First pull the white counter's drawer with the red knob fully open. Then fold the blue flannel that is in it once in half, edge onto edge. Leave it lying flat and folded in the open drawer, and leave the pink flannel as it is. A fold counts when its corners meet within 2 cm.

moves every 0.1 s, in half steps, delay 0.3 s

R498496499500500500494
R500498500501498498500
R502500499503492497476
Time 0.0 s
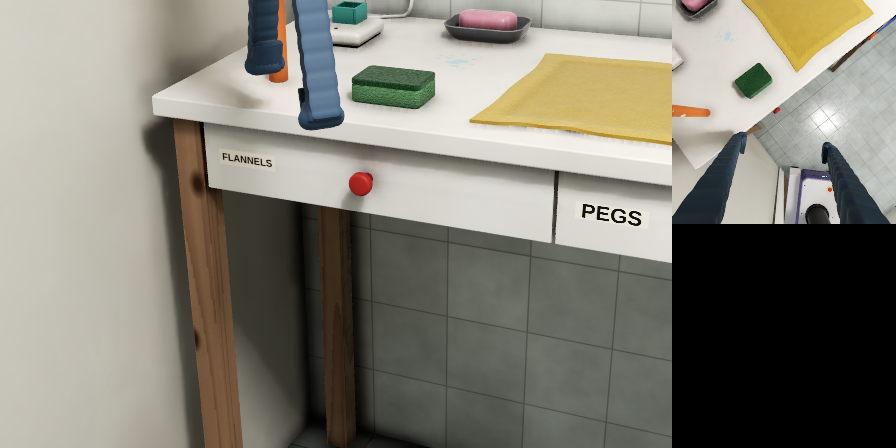C525 R487600558500600500534500406190e435419500

R505502497505484495500
R509506496508478492477
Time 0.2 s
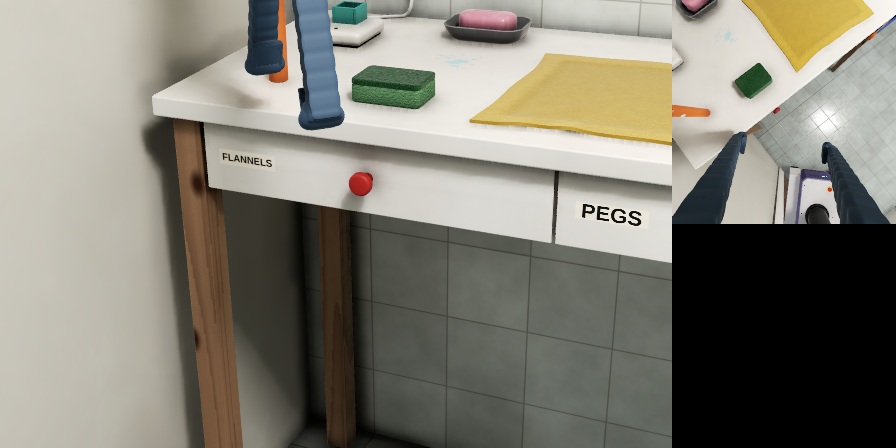C525 R487601558501600500534500406184e435419500

R510510494511472490500
R512510495513468491476
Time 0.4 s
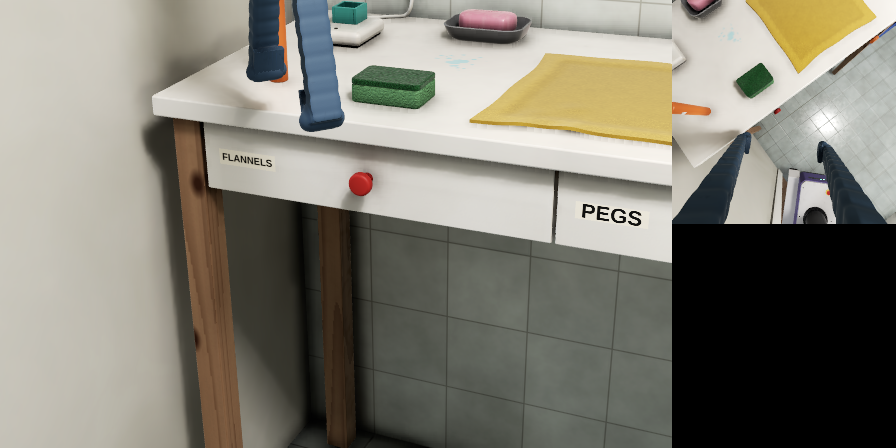C525 R488601558502600502540501408166e435418500

R514510495513468491500
R511510497511470490477
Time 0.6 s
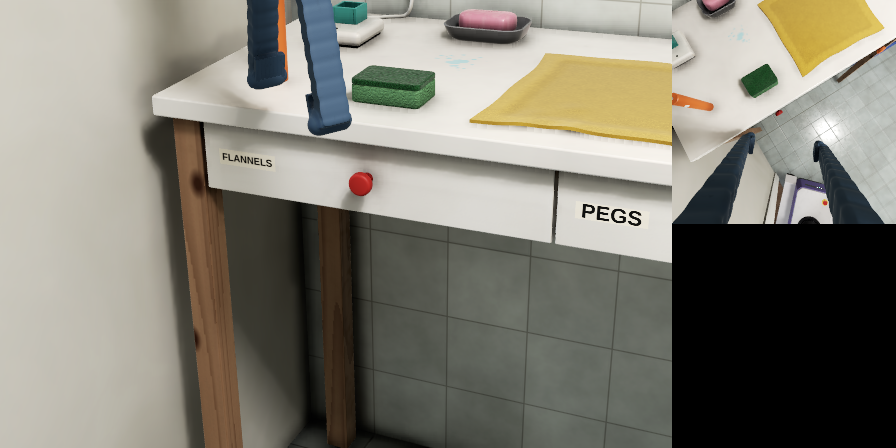C525 R489603557505600507549503413146e435416498

R509510498511472490500
R511508497511472490500
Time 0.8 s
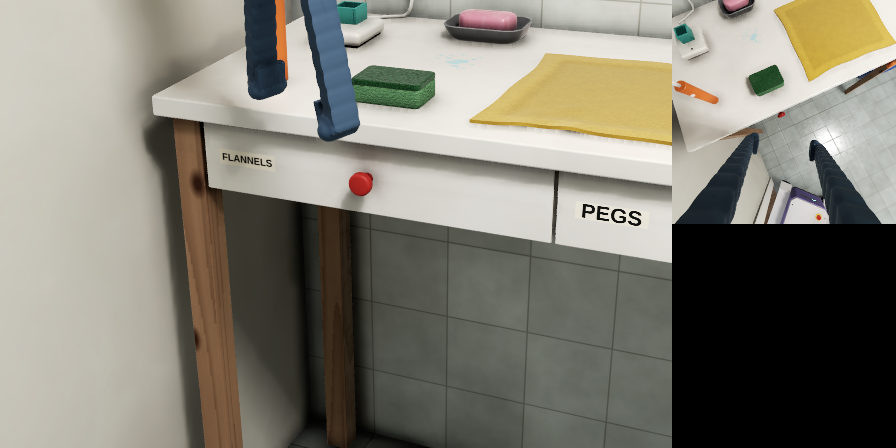C525 R491604557507599512560505420126e436415495

R512508495510474492480
R507506496508478494500
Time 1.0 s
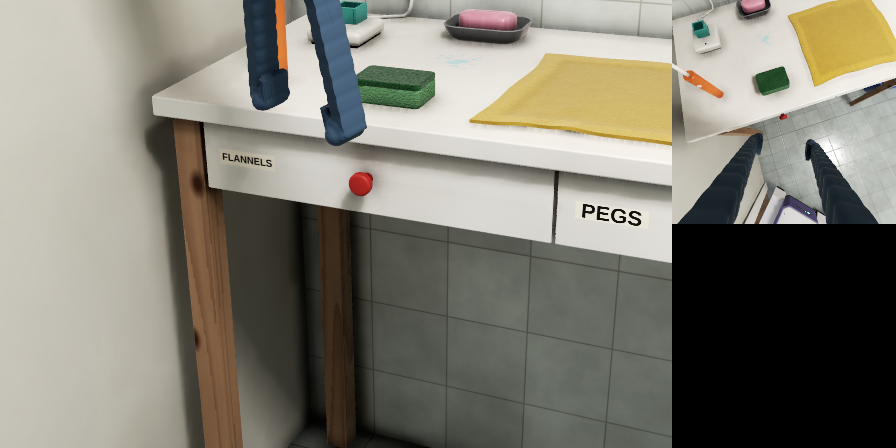C525 R491605557509598516566506425107e436415495

R505506497506482493500
R505504497506482493480
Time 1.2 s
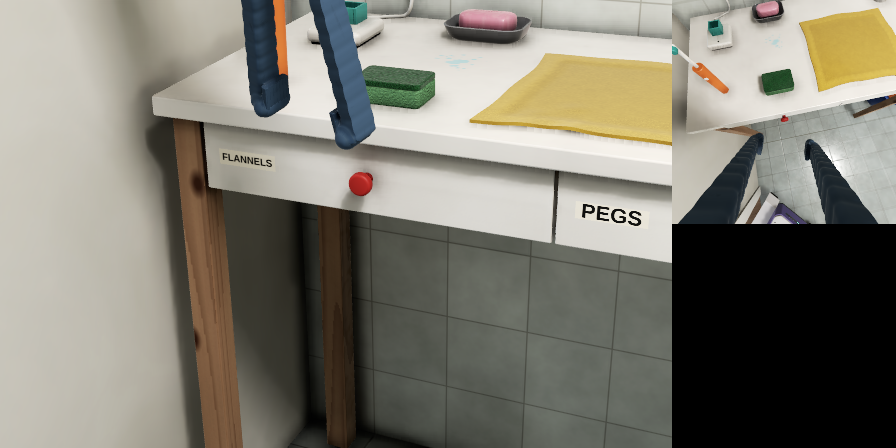C525 R493607556511597522576507435091e438415492

R506508500506482493500
R508516502505484495500
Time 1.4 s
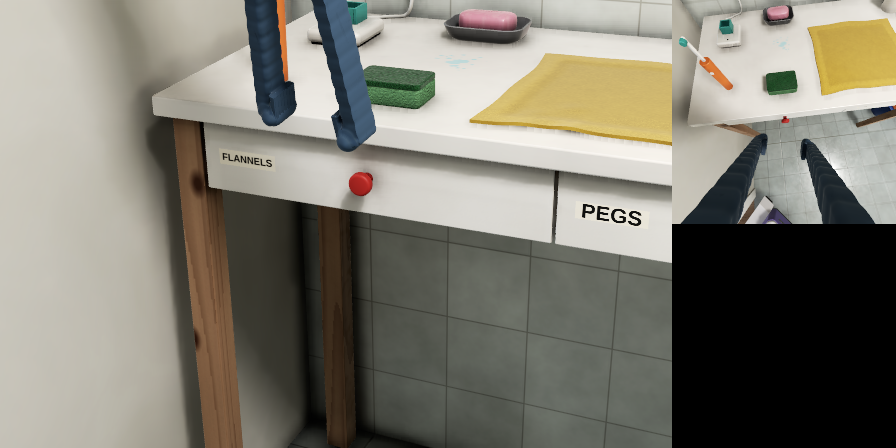C525 R494608556511596525580506440087e440415491

R509520506505486495500
R509520506505486495500
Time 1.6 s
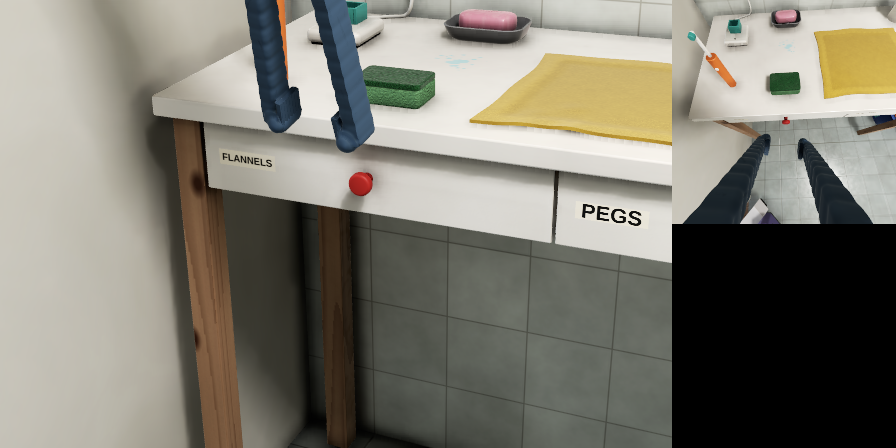C525 R495609556512595528584505446067e441415490

R510528511505488495494
R514552524505490497500
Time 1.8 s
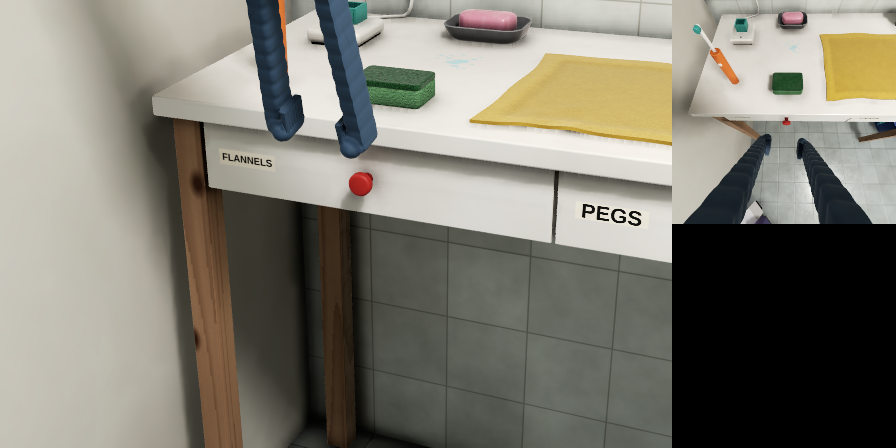C525 R496612556512595530587505451067e443417490

R517566531502494499500
R514552526
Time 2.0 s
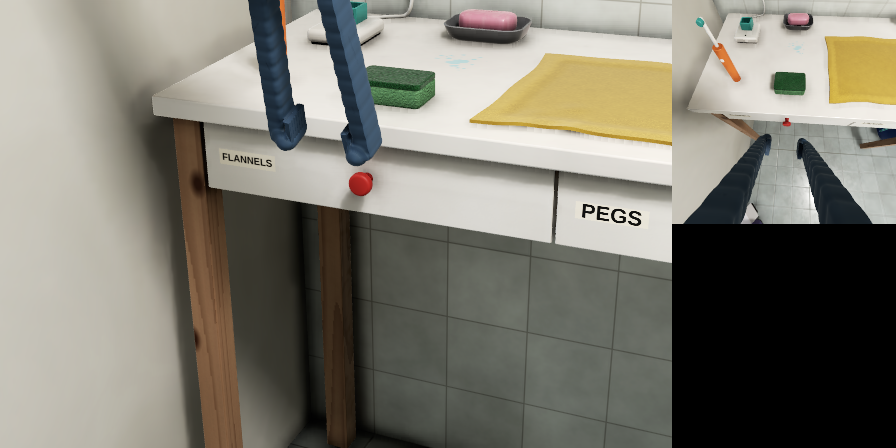C525 R497614557512594532589504454063e445419490

R508524517
hold
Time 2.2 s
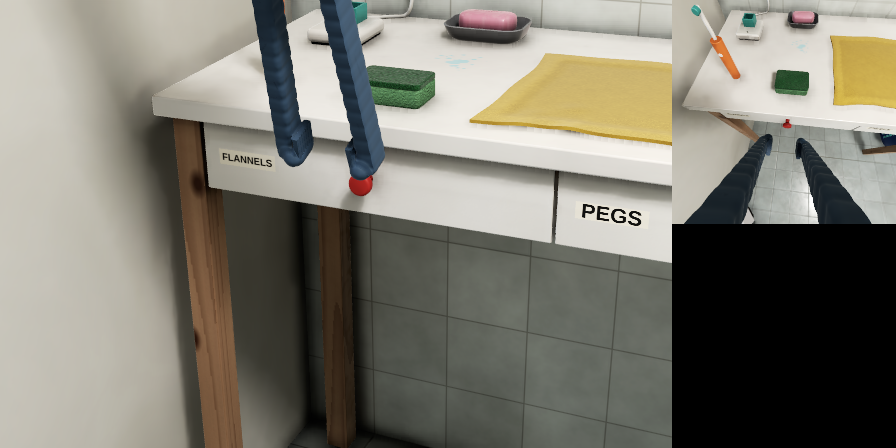C525 R499623561511594533590505457061e450428494

hold
R501496502
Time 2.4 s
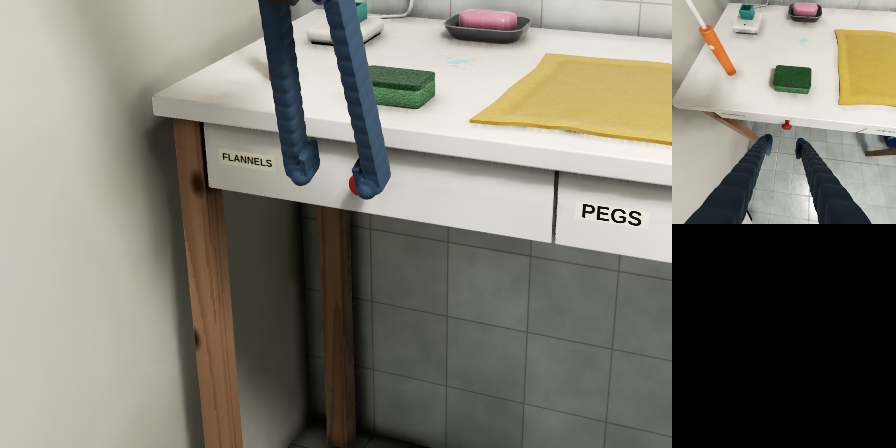C525 R500627562511594533590505457061e451431496

hold
hold
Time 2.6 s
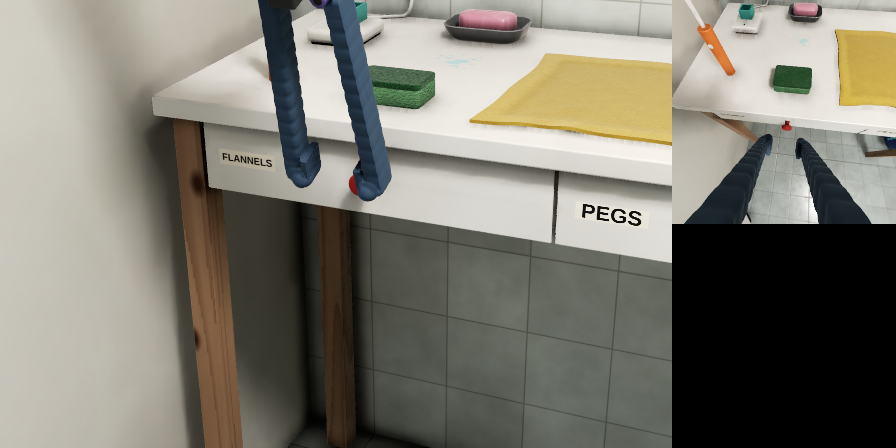C525 R500627563511594534590504457061e452431496

hold
hold
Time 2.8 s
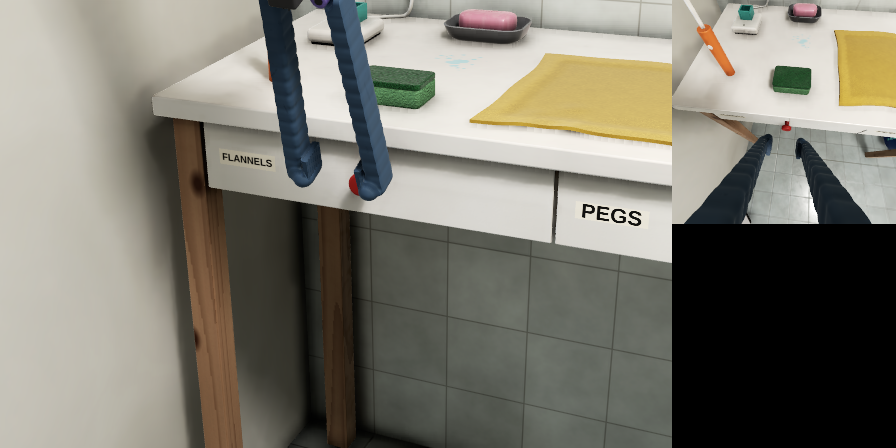C525 R500627563511593534590504457061e452431496

R496494499
R496492499
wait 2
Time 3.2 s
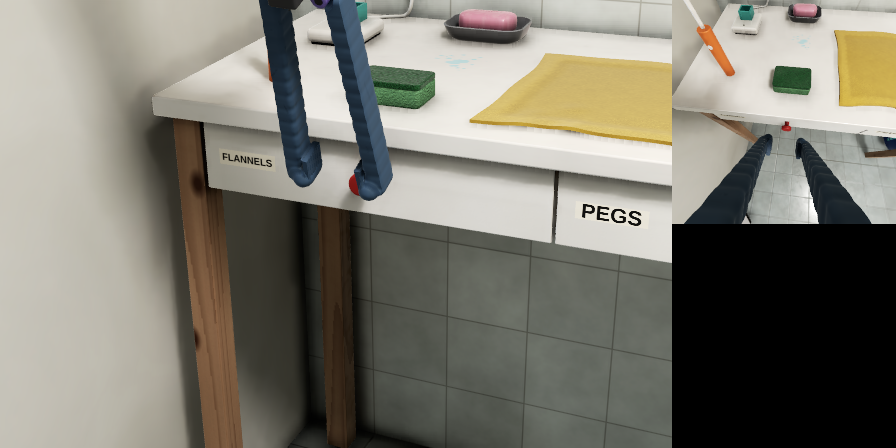C525 R500627563512593534590504457061e451431496

R504504507
R508512517
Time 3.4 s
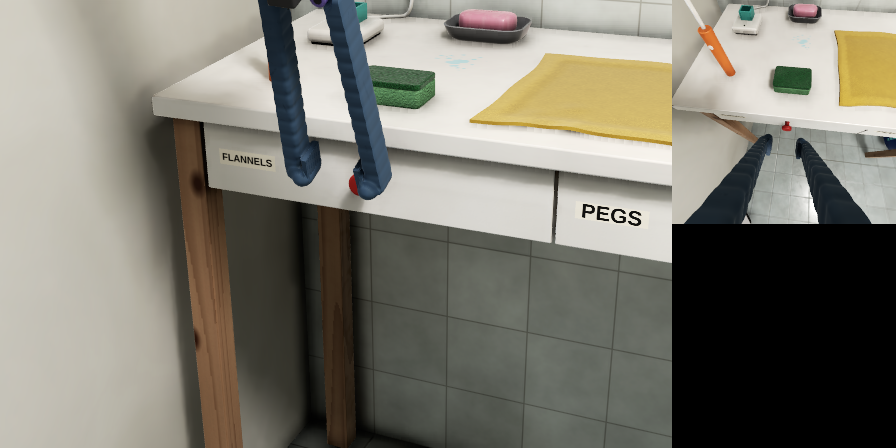C525 R500626563512593534590504457061e451431496

R512518526
R515520531501500498497
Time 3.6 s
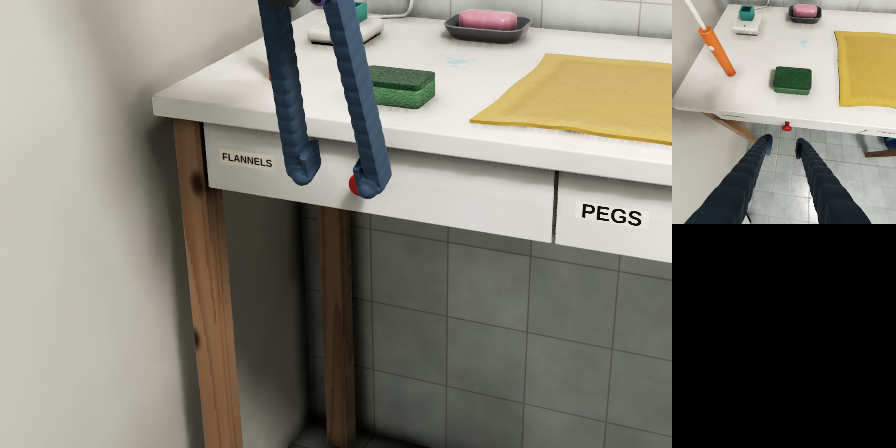C525 R500627563512593534590504457061e451432496

R516520533
R516520533501500498492
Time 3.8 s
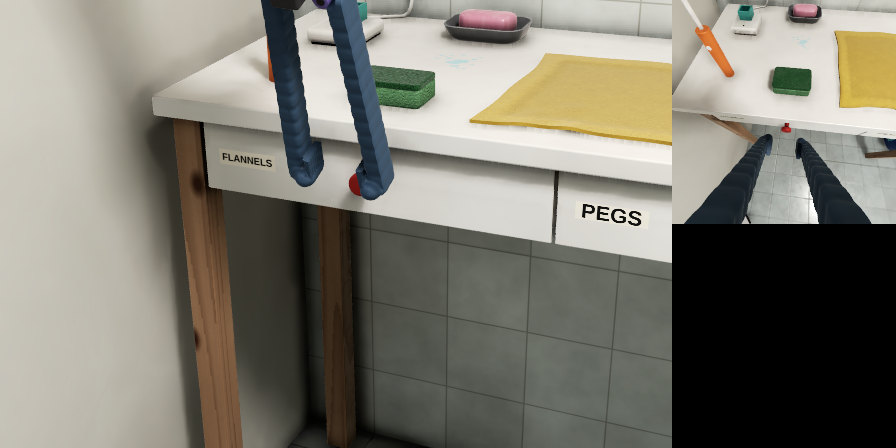C525 R501629565511594534590504457061e452435498

R515514529
R510508523
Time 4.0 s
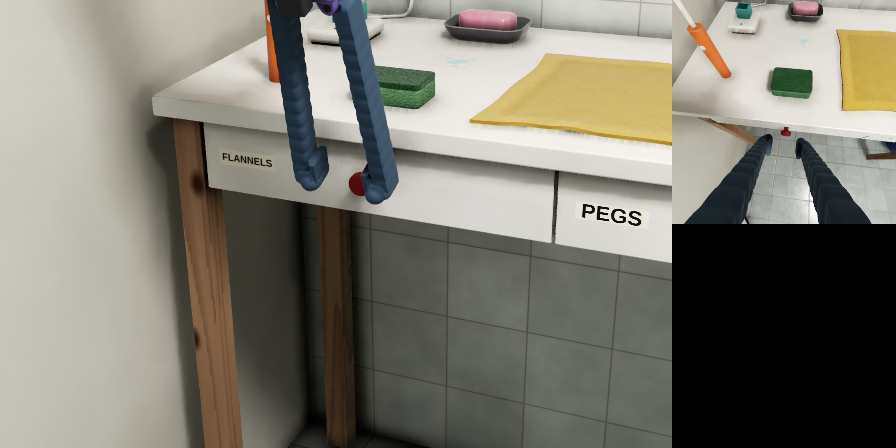C525 R503632569512594533590504457058e453438501

R507500514
hold
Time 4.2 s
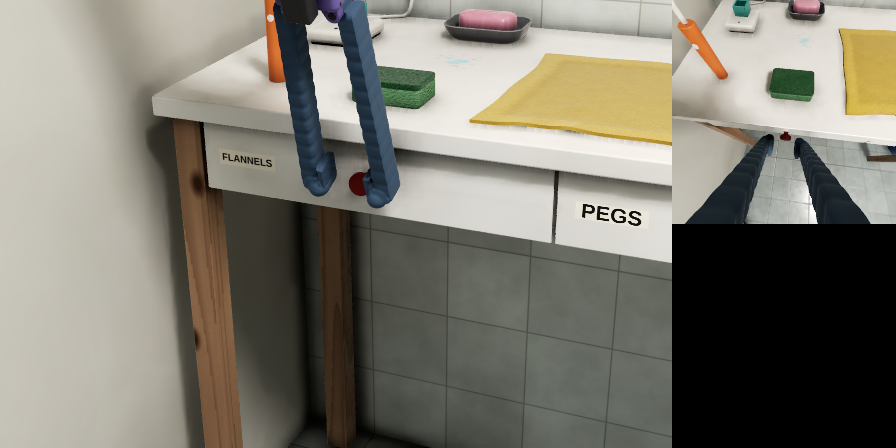C525 R504634572512594533590504458050e454441502

hold
R499496502502500501460
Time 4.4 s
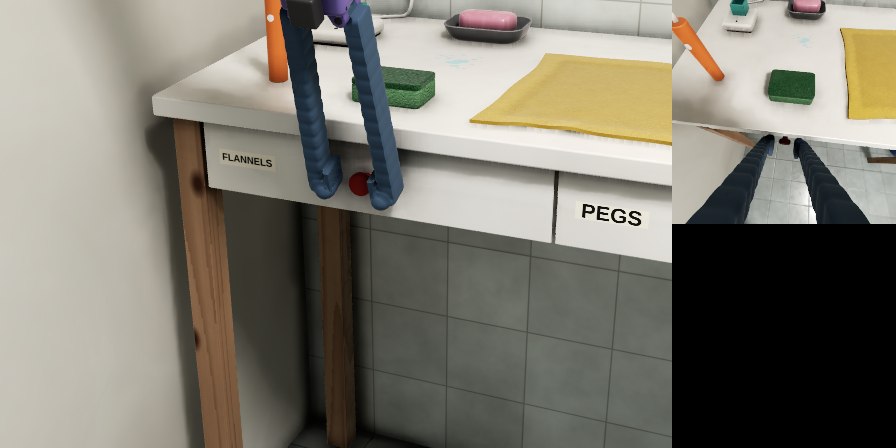C525 R505635574512594533590504458050e454442503

R500496500500500500460
R500496500500500500460
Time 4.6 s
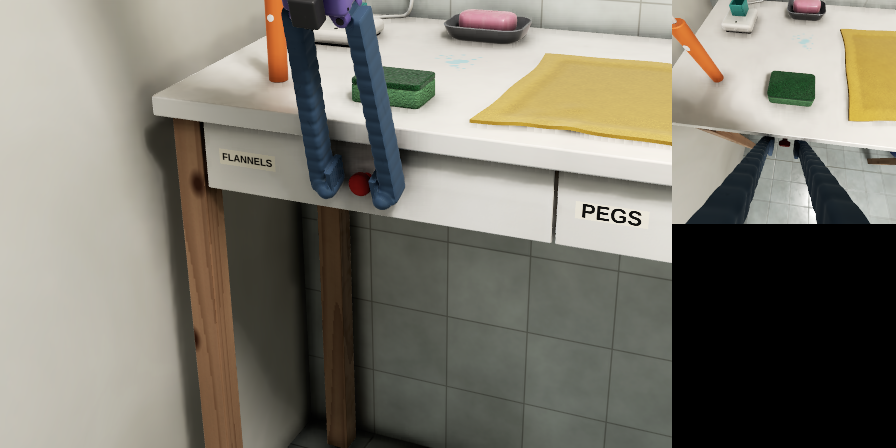C525 R506635574512593533590504457050e454442503

R498496499500500500471
R496496499
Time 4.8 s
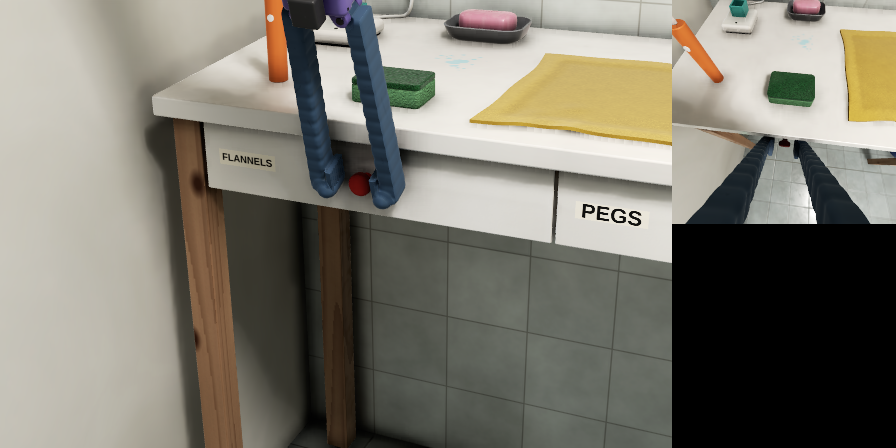C525 R506635575512593534590504458047e454443503

R494496492
R490496483
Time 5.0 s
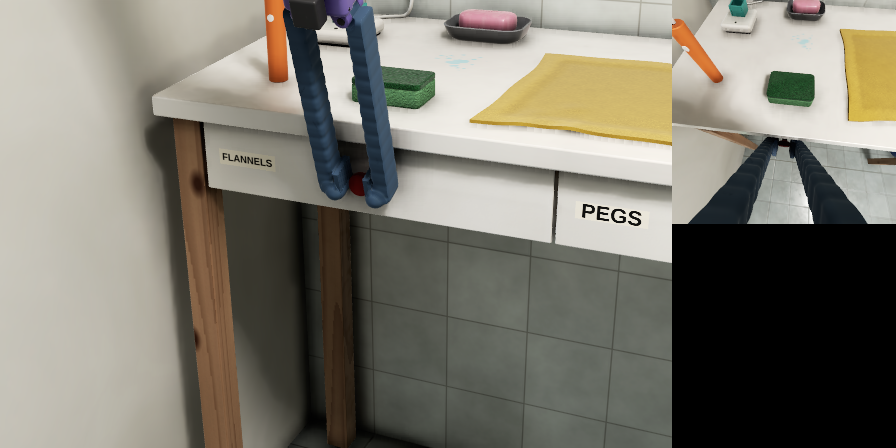C525 R506635574512593534590504457029e454443503

R480496464498500501500
R474496450496500501500
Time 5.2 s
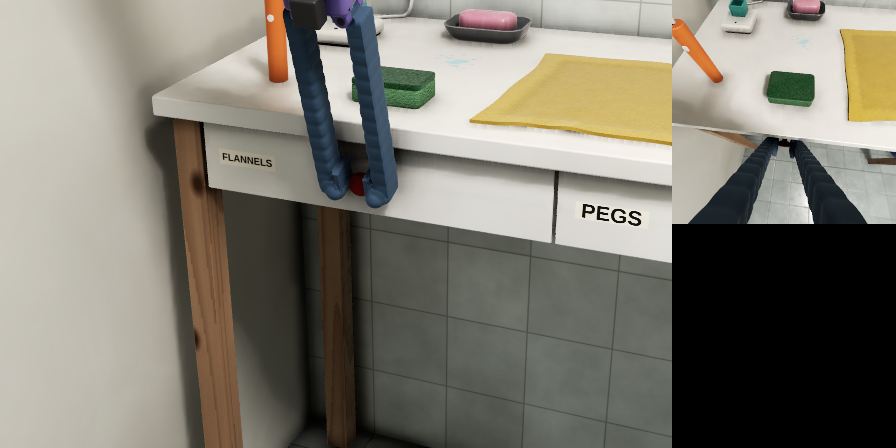C525 R506635574512593534590504457029e454442503

R470496441493500502500
R466496433491500504500
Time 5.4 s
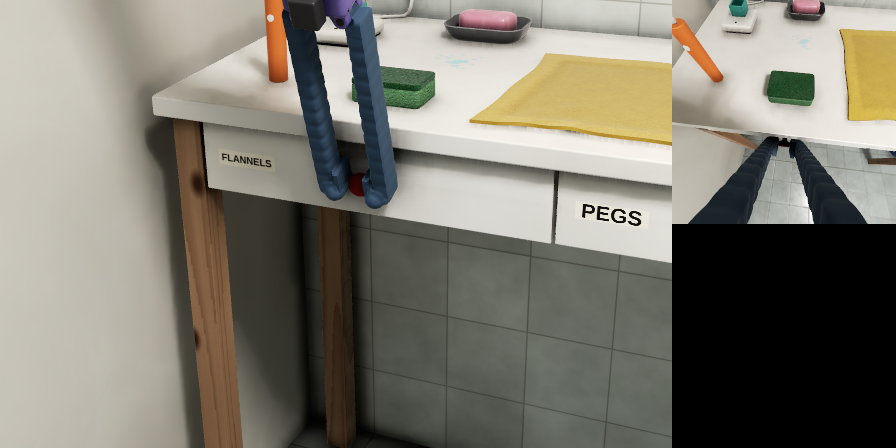C525 R505635573512593534590504457029e454441502

R465496429488500505500
R465496429487500503500
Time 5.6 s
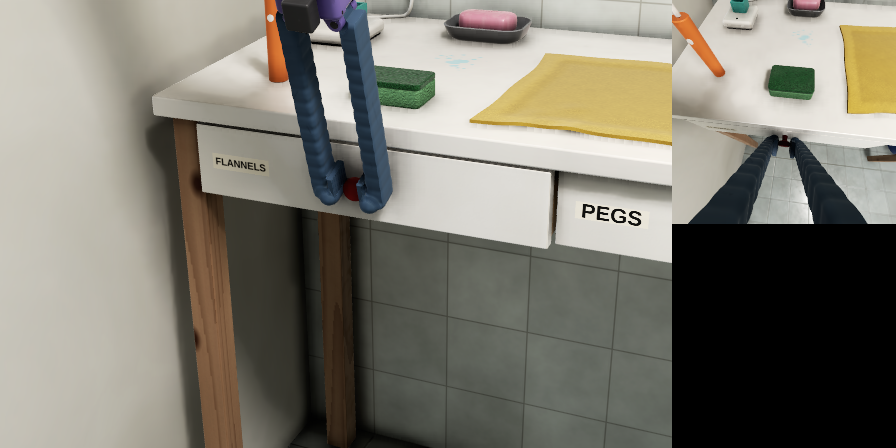C525 R503635568512594533590504457029e454439501

R466496431487500503500
R466496431489500503500
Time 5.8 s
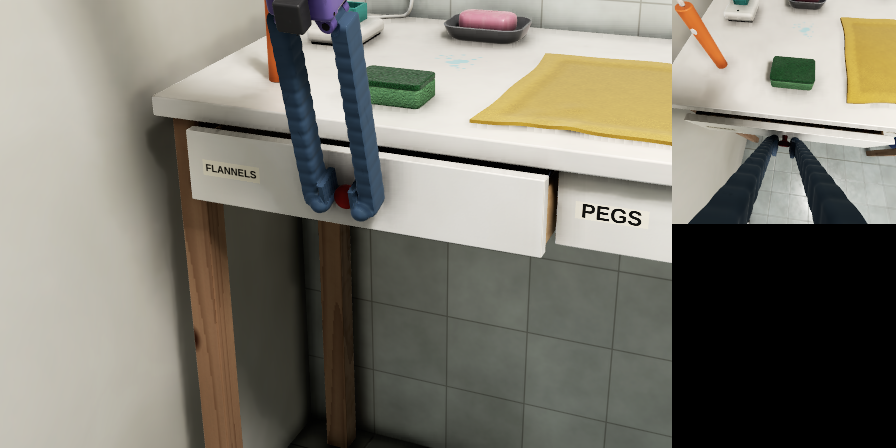C525 R500635561510595529590504457029e453437499

R466496431489498503500
R466496431489498503500
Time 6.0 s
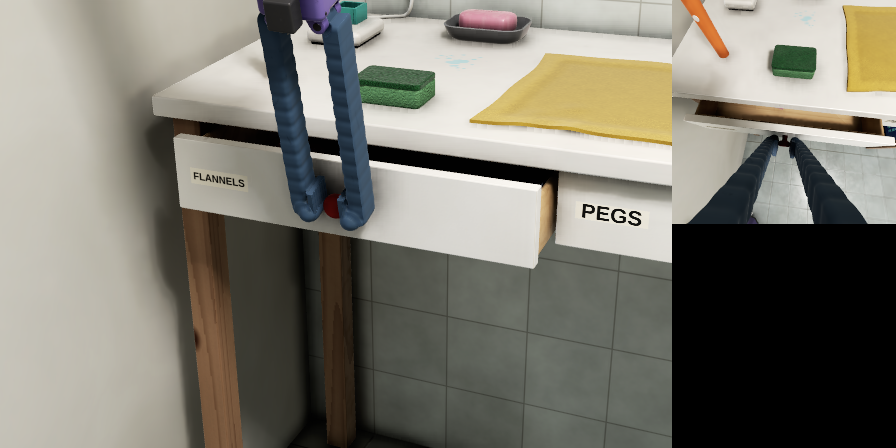C525 R496635555509596525590503457029e453435498

R466496431486500505500
R465496429486500505500
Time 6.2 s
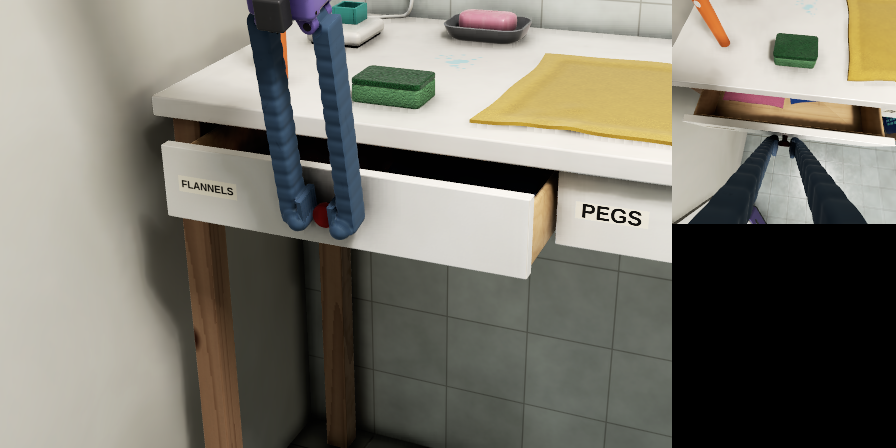C525 R493635548508597522590502457029e452433497

R467496429489500503500
R466496431489500503500
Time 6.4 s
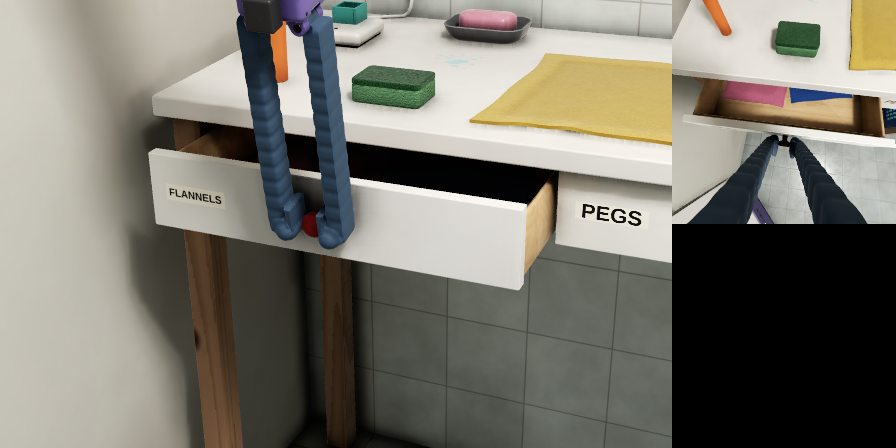C525 R490635542506598518591502458029e452431496

R466496431488500505500
R466498431486500505500
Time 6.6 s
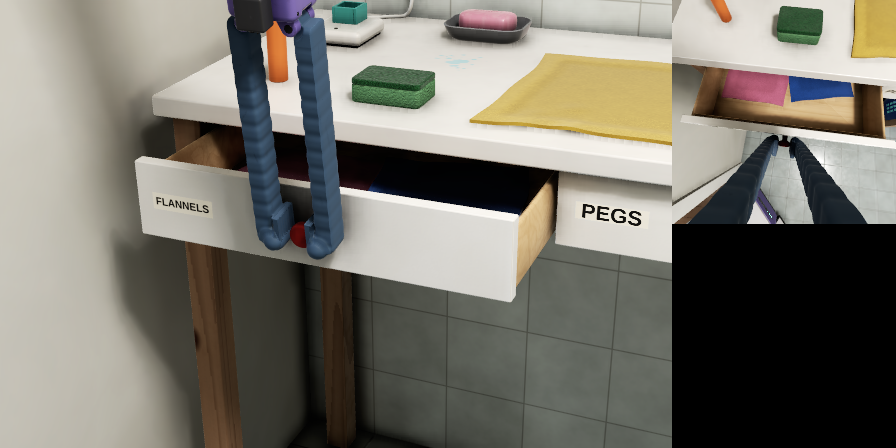C525 R487635535505599514591501457029e452430494

R468498432488500505500
R468498434488500505500
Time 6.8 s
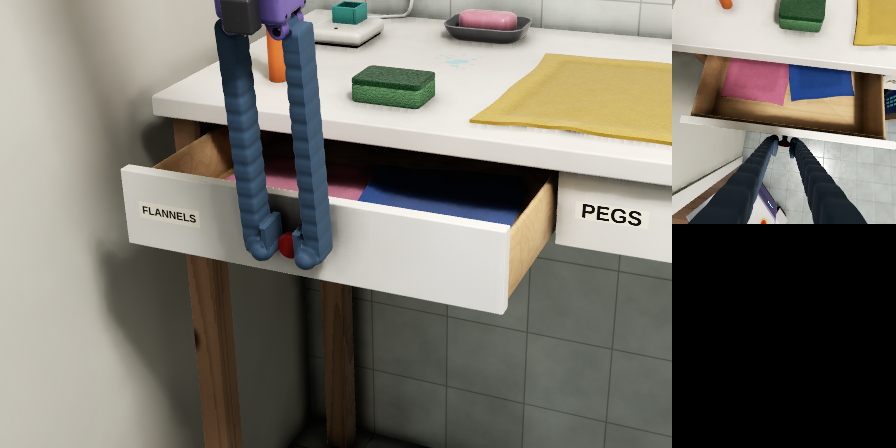C525 R485635530504599511590501457029e451429494

R471498439491500504500
R473498443493500502500
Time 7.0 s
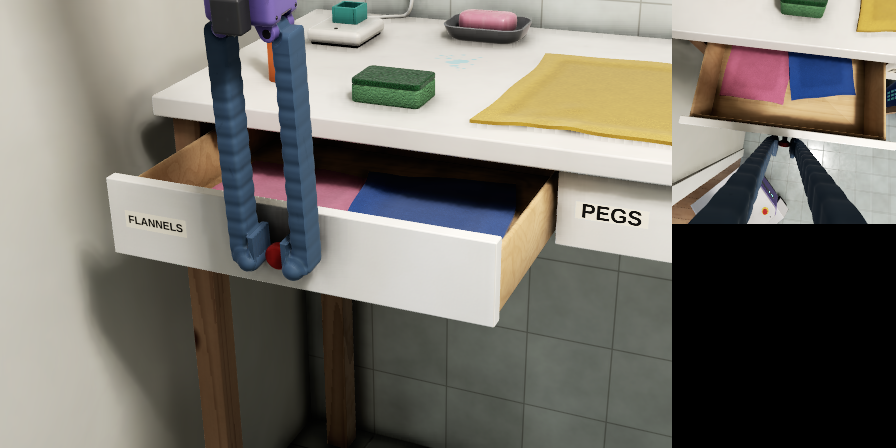C525 R481635522503600506591500457029e451427492

R476498450495500503500
R479498455495500503500
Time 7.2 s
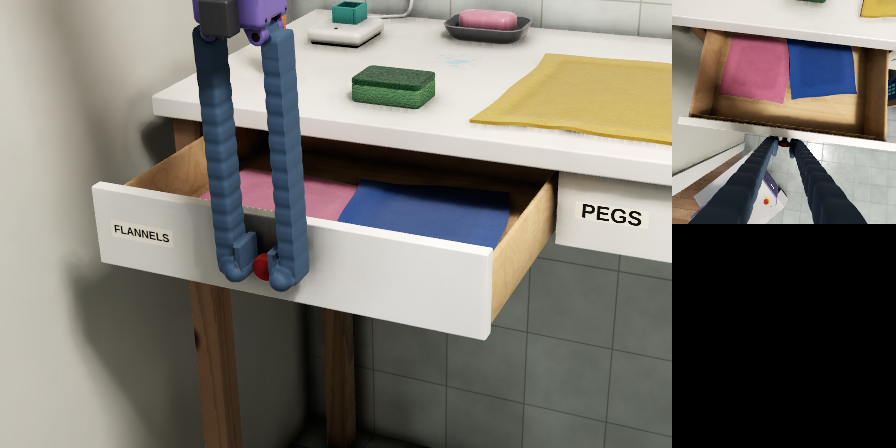C525 R478635515501600503591500457029e451426491

R483498462
R485498471
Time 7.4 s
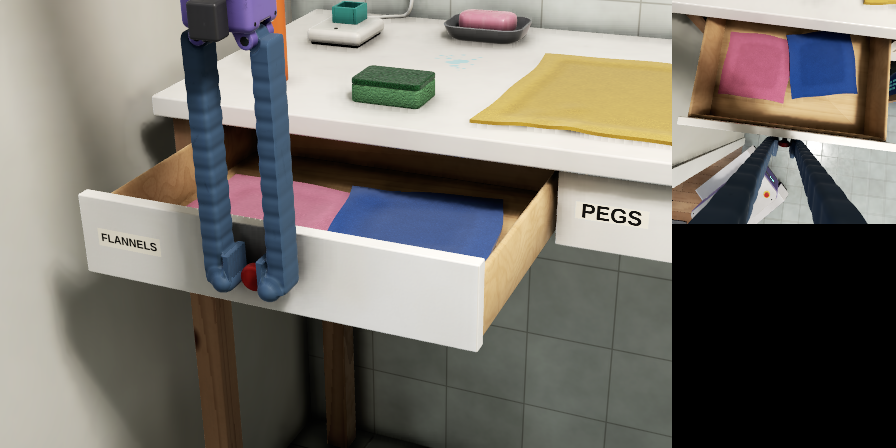C525 R476635510501600502591500458029e451425490

R489498479
hold
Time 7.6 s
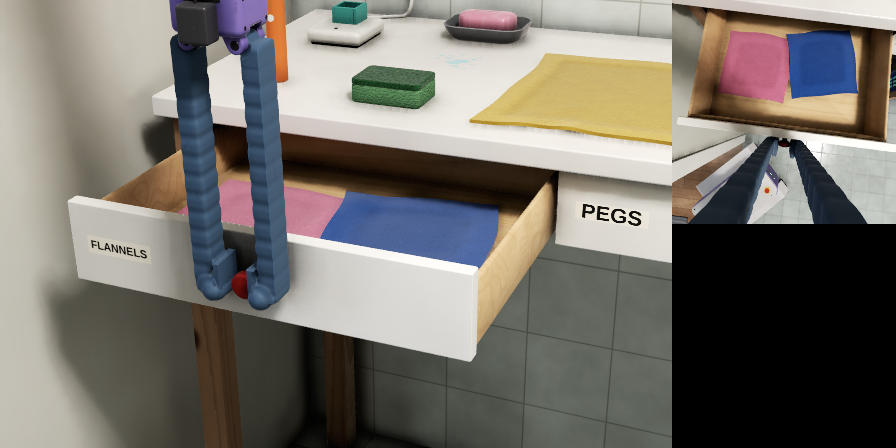C525 R474635507501600501591499458029e452425489

hold
hold
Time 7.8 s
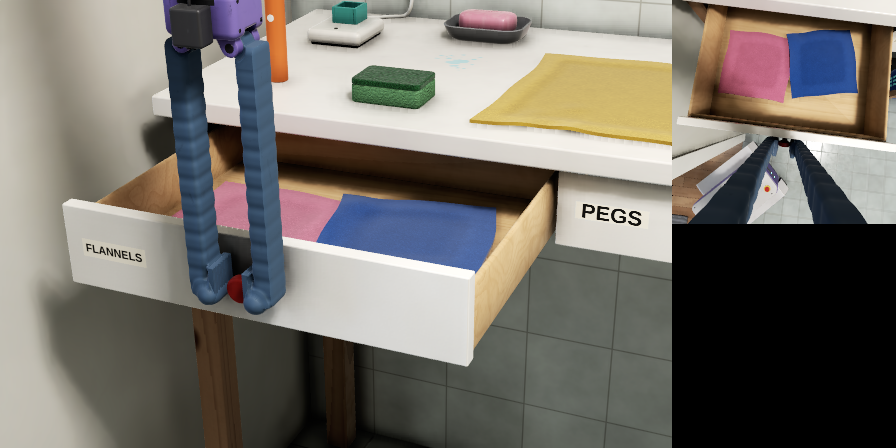C525 R473635506501600501591499458029e452425489

R494494490498500501521
R497490497
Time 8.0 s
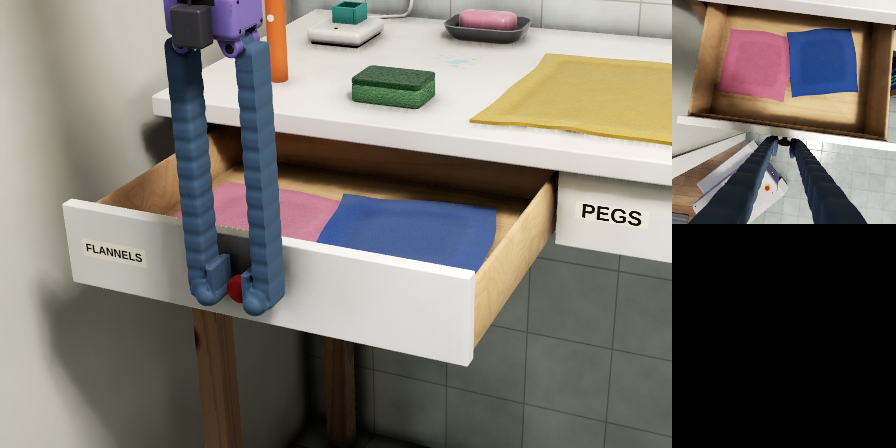C525 R473635506501600501591500458029e452425489

R497478497
R498462499
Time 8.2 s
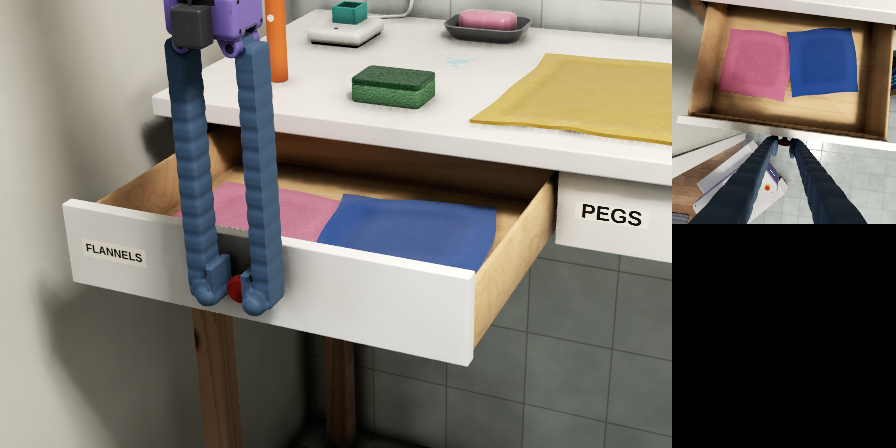C525 R473635505501600500591500458029e452425489

R497436495
R501414496
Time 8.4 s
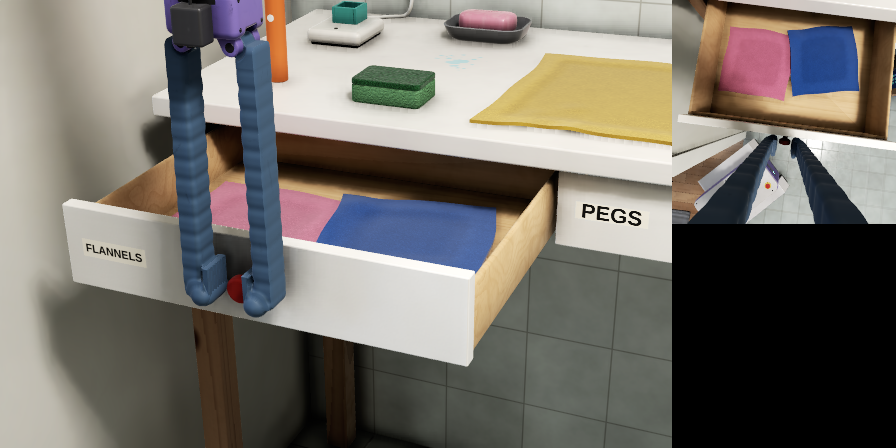C525 R473635505500600500591500458047e451425489

R520416509
R546434529
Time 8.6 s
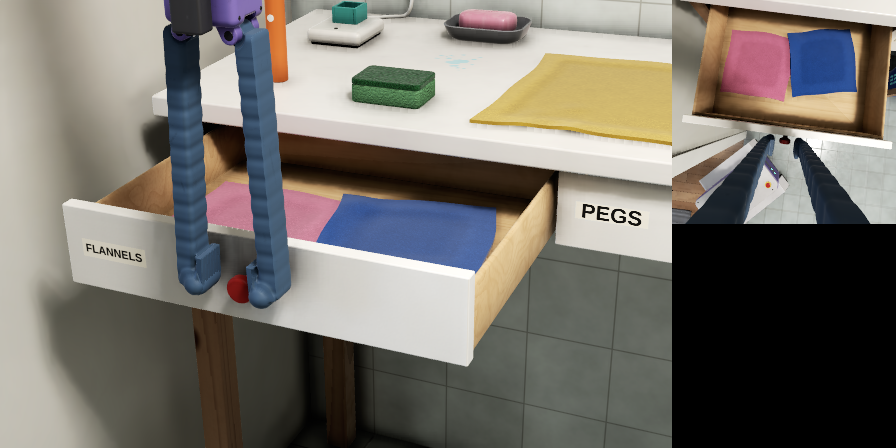C525 R473630505500600500591500458050e448418486

R568464547
R578490558
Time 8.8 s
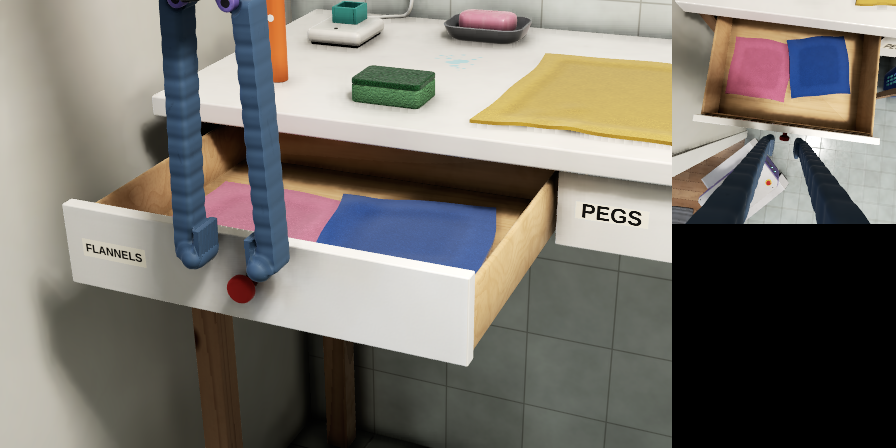C525 R473622505501600500591500458050e445414484

R583504561
R583508561502498499500
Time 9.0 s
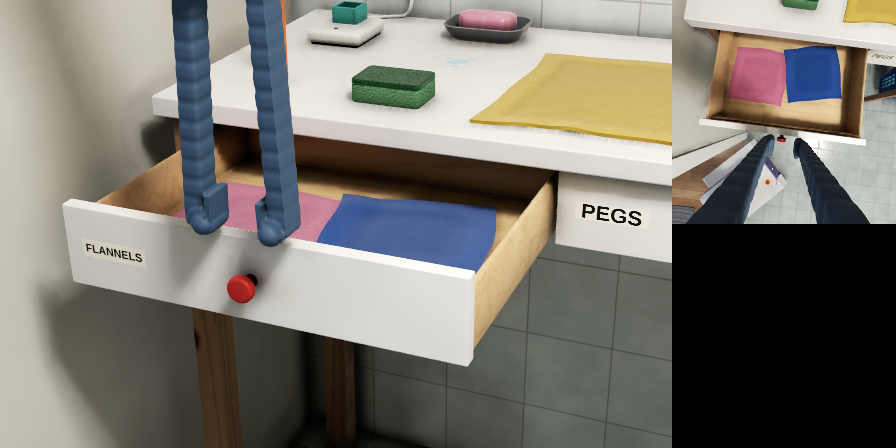C525 R480614509500600500591500458050e443411481

R581512560503494497500
R579518560503492497500
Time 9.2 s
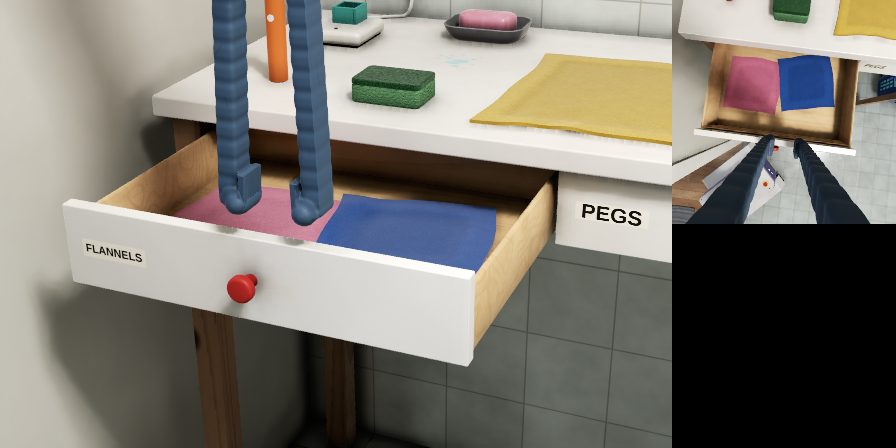C525 R486613514499600499591500458050e445413483

R579524560505490495500
R580528558505488495500
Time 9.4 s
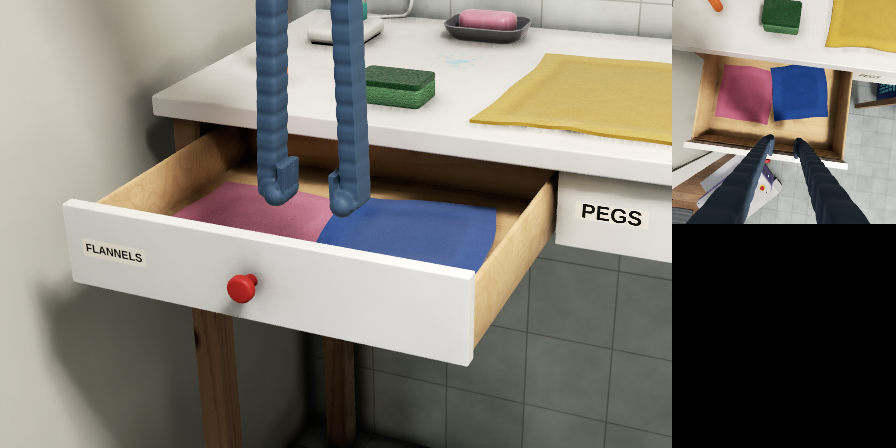C525 R498615522498600499591501459050e451422486

R578528558505488495500
R578530558505488495503
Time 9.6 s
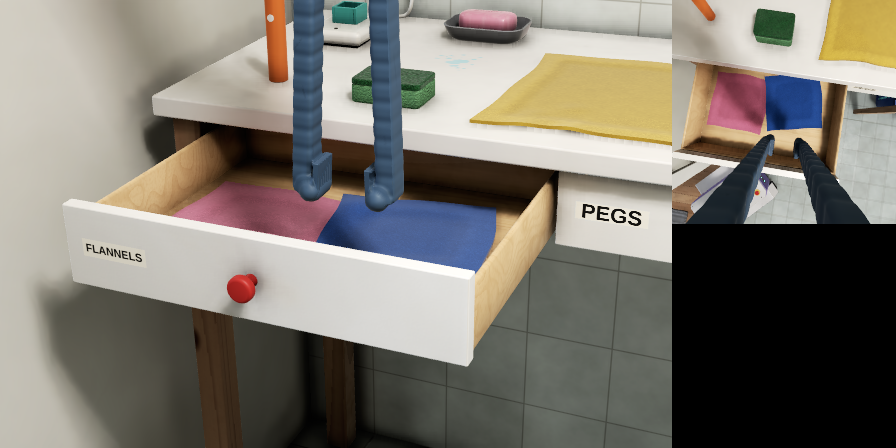C525 R505616527498600499592501461050e453426488

R577528555505490495500
R571524552505490495500
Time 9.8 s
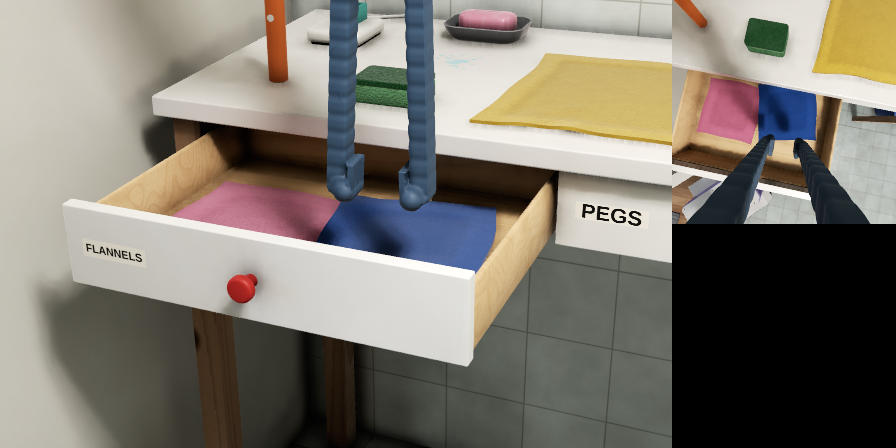C525 R516620535499600500594501467050e459437492

R553518541505492495500
R533510523503496495500
